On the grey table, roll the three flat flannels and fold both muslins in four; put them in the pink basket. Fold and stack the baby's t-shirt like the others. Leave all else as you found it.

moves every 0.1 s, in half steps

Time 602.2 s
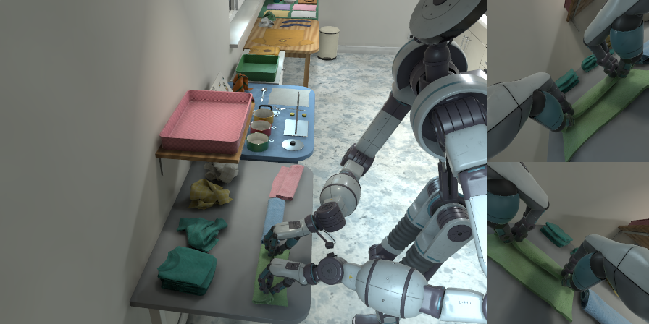C534 R525778521458591506409458496000t521545654i531563655m506563655e621747625 L520778483458591506586542470000t521458654i530438655m506437654e660714412

Rt500499498i499510501m500509499 Lt501499498i500491500m500490500
Rt500494499i499514500m500513500 Lt500503499i500486500m500486500
Rt501494499i500515499m500512500 Lt500505500i500487500m500489501
Ri500511499m500506500 Li500490500
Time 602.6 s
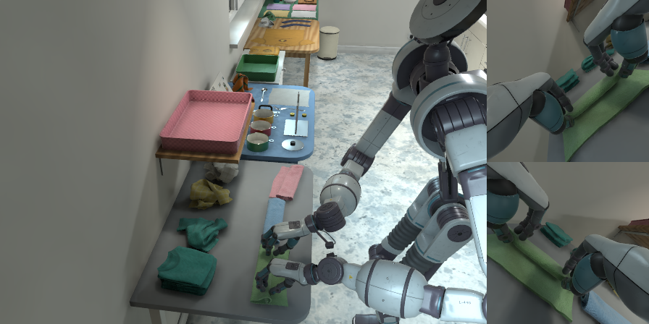C534 R525778521458591506409458496013t521541653i530574655m506575654e621747625 L520778483458591506586542470014t521460653i530425655m506424654e660714412

Rt500498500i500504499 Li500497500
hold
hold
hold
R504498500499500492500 L502496500499500492500
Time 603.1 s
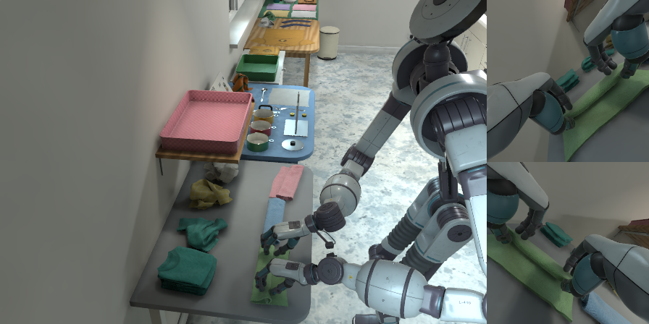C534 R525778521458591506409458496018t521538653i530578654m506577654e621747625 L520778483458591506586541470018t521461654i530422655m506422655e660714412

R506496500499500482500 L506496500499500482500
R506494498496500478500 L506494498496500478500
R506498498496500476500e488496495 L508498499496500476500e441444456
R506496498496500478500 L504494500496500478500
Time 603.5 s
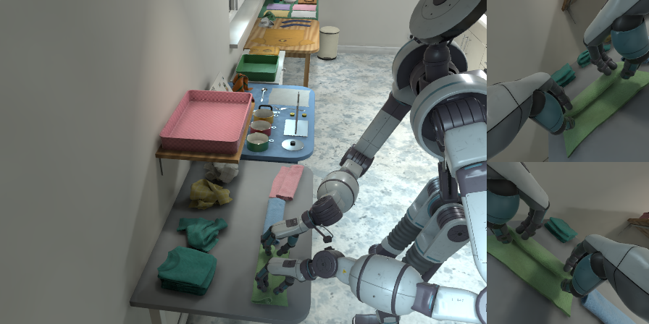C534 R527777521473596504404473497018t521538653i530578654m506577654e619747623 L522778482472596504591527469018t521461654i530422655m506422655e651706405

R502496500496500478500 L500494500496500478500
R500498500496500478500 L500498500496500476500
R500498502496500478500 L500498500498500478500
R500498500 L500498500499500486500
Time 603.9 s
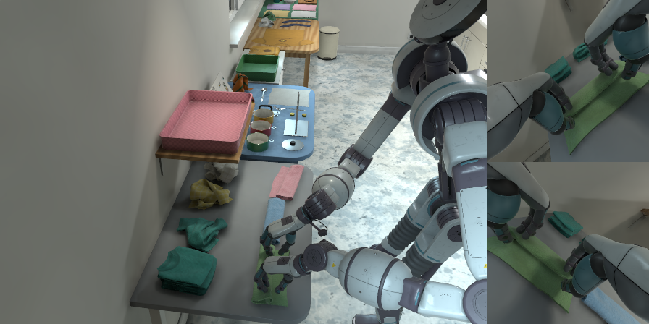C534 R528777521487599502401487497018t521538653i530578654m506577654e617746621 L523777482487599502594513469018t521461654i530422655m506422655e640698400

R500498500500500494500
hold
hold
hold
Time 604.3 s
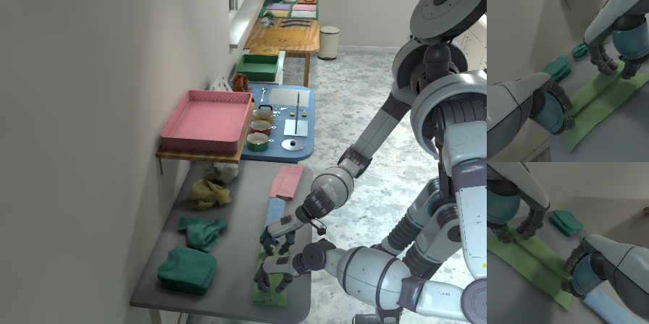C534 R528777521488599502401488497018t521538653i530578654m506577654e617746621 L523777482488599502594512469018t521461654i530422655m506422655e638697400

R500496500500500498500t500497500i500503500m500503500 L500496500500500496500t500501500i500499500m500499500
R498492500500500494500 L500490500500500494500t500503500i500497500m500497500
R498488500500500494500 L498486500500500494500
R500488500500500494500 L500488500500500494500
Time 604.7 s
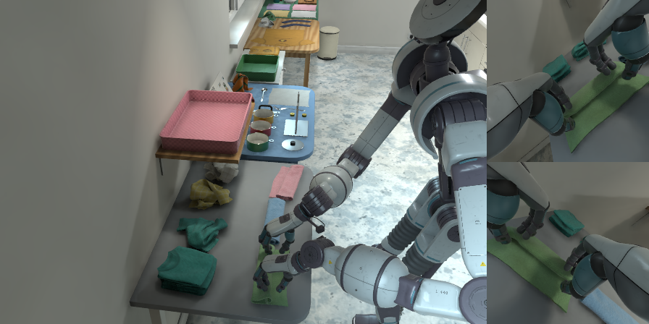C534 R528775521491600502400491497024t521536653i530580654m506580654e616746620 L523775482491600501595509469024t521464654i530420655m506420655e636695399

R502488500500500494500 L498488498498500494500
R498488500497500492500 L498488500499500492500
R488490503497500490500e480492495 L488490503499500490500
R476492504499500486500e472488494 L476492504499500486500
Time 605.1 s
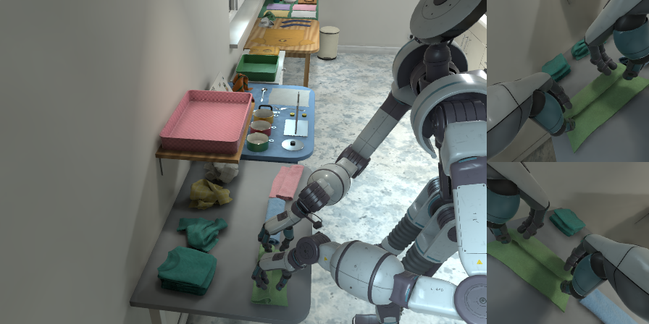C534 R527773521497600501400497497024t521535653i530580654m506580654e614745619 L522773482497600500595503469024t521464654i530420655m506419655e632693398

R468492504499500486500e469486488 L468494504497500486500
R468492504497500484500e473486486 L468492504497500486500
R470492504497500484500e473488488 L472492504499500484500
R472492504497500486500 L474492504499500486500
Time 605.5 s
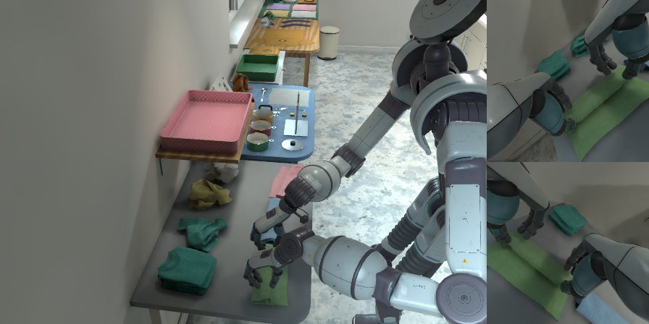C534 R521771522508600499400508497024t521535653i530580654m506580654e608742617 L516772483508600499595492469024t521464654i530420655m506419655e623694401

R482496503 L482496503499500490500
hold
R500498500500500500500
hold
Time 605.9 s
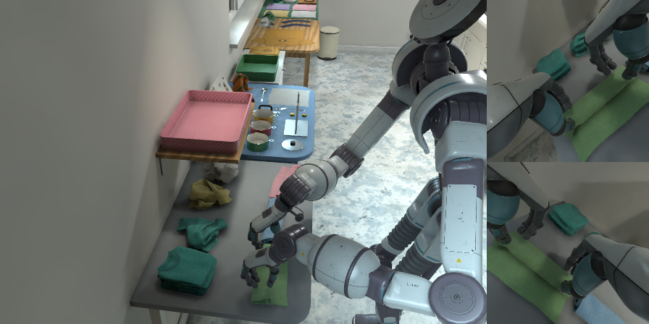C534 R520771522510599499401510497024t521535653i530580654m506580654e606742616 L515771483511599499594489469024t521464654i530420655m506419655e620696402

R500500500 L498498500
R490504503500500498500 L488504501500500498500
R480510505500500494500 L478510504500500494500
R472512506499500492500 L474516506499500492500
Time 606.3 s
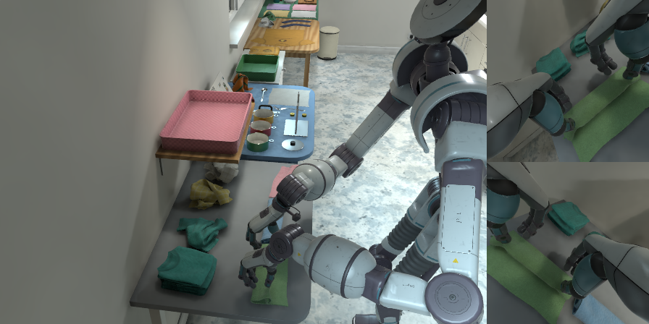C534 R518772522513599499401513497024t521535653i530580654m506580654e605741615 L512772484513599499594487469024t521464654i530419655m506419655e618697403

R474516506497500492500 L474516506498500494500
R482516503498500494500 L484516503498500494500
R492516503 L492514503
R498516500500500498500 L498516500500500496500
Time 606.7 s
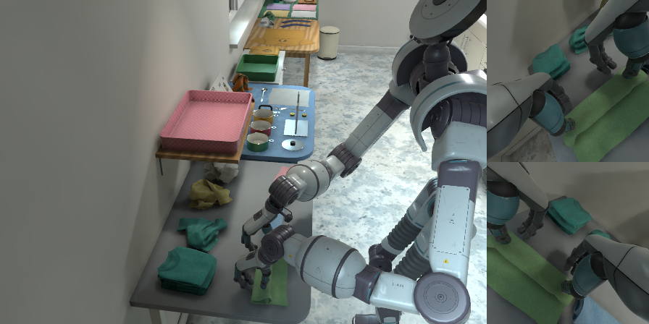C534 R514775523516599498401516497024t521535653i530580654m506580654e603740614 L509776484517599497593483469024t521464654i530419655m506419655e614701407

R498518500500500496500 L498516500
R498516500 L498516500500500498500
R498514500 L498516500
R502514500 L500514500
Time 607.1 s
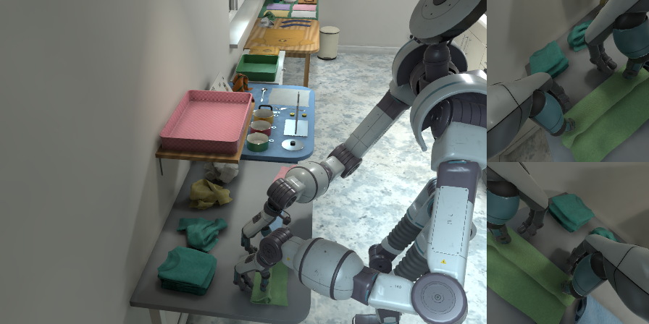C534 R514779523518598498402518497024t521535653i530580654m506580654e603740613 L509779485518598497593482469024t521464654i530419655m506419655e614703409

R502512500 L502512500
R502512500 L502510500
R500512500 L502512500500500498500
hold
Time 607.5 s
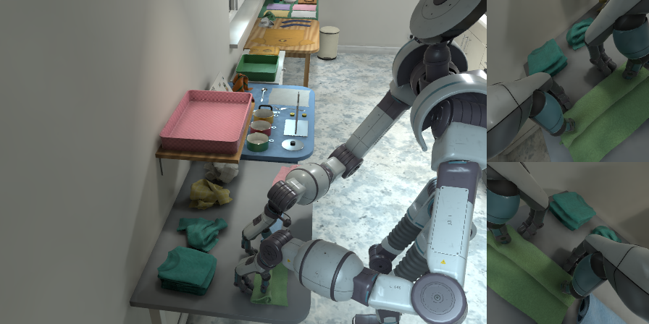C534 R515781523518598498402518497024t521536653i530580654m506580654e604741613 L509781485519598497593481469024t521464654i530420655m506419655e614704409

R500502500
hold
Rt501500500
Rt501502500m500499500 Lt501496500i500503500m500503500
Rt500505500i500497500m500496500 Lt501493500i500506500m500506500
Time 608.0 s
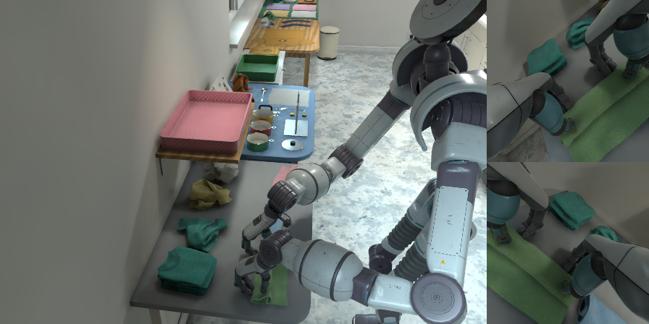C534 R515781523518598497402518497023t521537653i530580654m506579654e604741613 L509781485519598497593481469021t521463654i530421655m506421655e614704409

Li500506500
Rt500504500i500497500m500496500 Lt500493500i500506500m500506500
Rt500504500i500496500m500496500 Lt500493499i500506499m500506499
Rt500505500m500496500 Lt500493499i500507499m500506499
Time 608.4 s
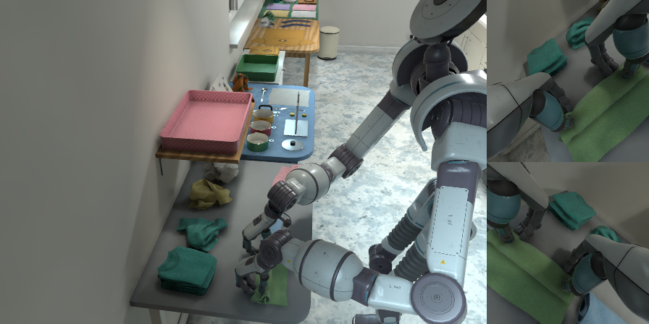C534 R515781523518598497402518497014t521541653i530576654m506574654e604741613 L509781485519598497593481469007t521457654i530429655m506429654e614704409

Rt500505500i500496500m500496500 Lt500493499i500506500m500506500
Rt500505499i500496500m500495500 Li500505500
Rt500506499i500496500m500495500 Lt500498500i500506500m500505500
Rt500506500i500496500m500495500 Lt500499499i500507499m500506499
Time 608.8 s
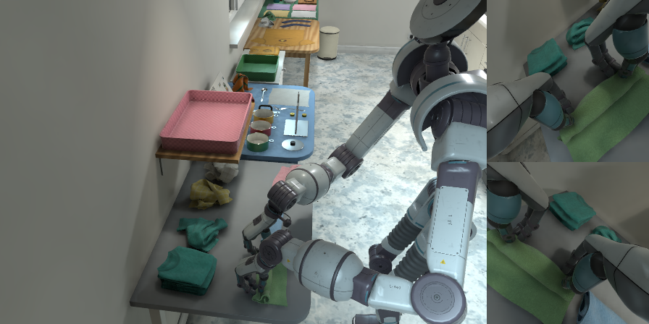C534 R515781523518598497402518497004t521545653i530571654m506568654e604741613 L509781485519598497593481469001t521456654i530434656m506434655e614704409

Ri500495500m500495500 Lt500496499m500503499
Rt500506500i500495500m500495500 Lt501491498
Rt500502499i500495500m500494500 Lt501486497i500505498m500501499
Ri500494500 Lt501486496i500506497m500502498
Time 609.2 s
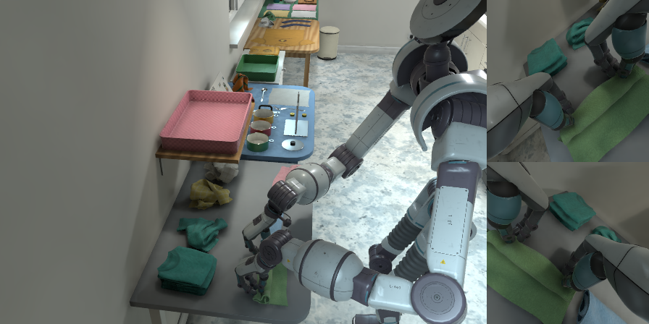C534 R515780523518598497402518497000t522545655i530567655m505564656e604741613 L509781485519598497593481469000t521455654i530435655m505436654e614704409

R500504500500500498500i500494500 Lt501486496i500507497
Rt500507499i500498499 Lm501503499
Rt500512497i500496498m500496498
Rt501516496i500495497m501495497
hold
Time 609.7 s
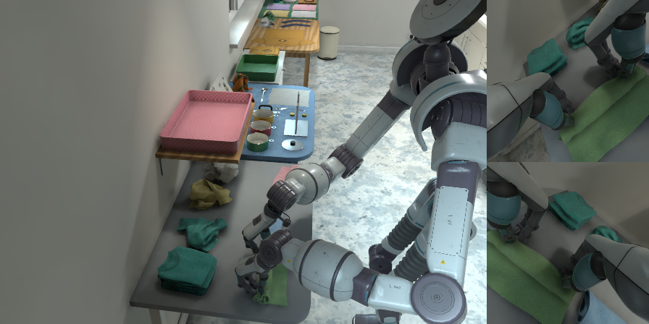C534 R515781523519598497402519497000t522544655i530563655m506562655e604741613 L509781485519598497593481469000t522455654i531434655m506436654e614704409

Ri500495498
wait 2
R504496500503500510500 L502496498501500510500
R508488499503500520500e513506519 L506488498501500520500
R512482499504500526500e518508525 L512482497504500526500
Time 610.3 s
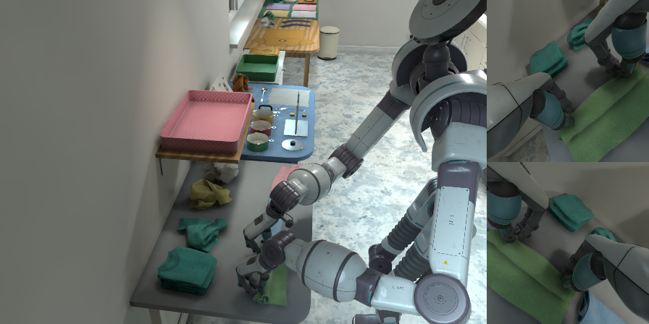C534 R515780523513599498401513497000t522544655i530562655m506562655e605741615 L509780484513599498594487469000t522454654i531434655m506436655e617703408

R512480499504500526500e520508523 L514480499504500526500
R516484497504500528500e525510520 L516484499504500530500
R522488496506500532500e532512522 L520486497504500534500
R526490496506500534500e534514522 L526488496506502534500
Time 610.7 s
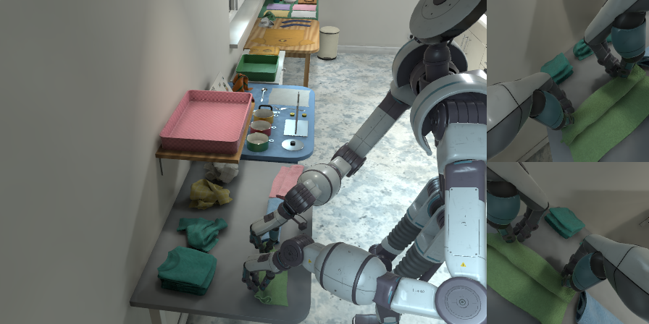C534 R517776523493600501400493497000t522545655i530562655m506562655e610743619 L512777484493600501595507469000t522454654i531434655m506436655e628701403

R528490496506500534500 L528488496506502534500
R528492496504500532500 L528492496504500532500e584520504
R530494496504500530500 L530494498504500530500
R530496496504500528500 L530496496504500528500
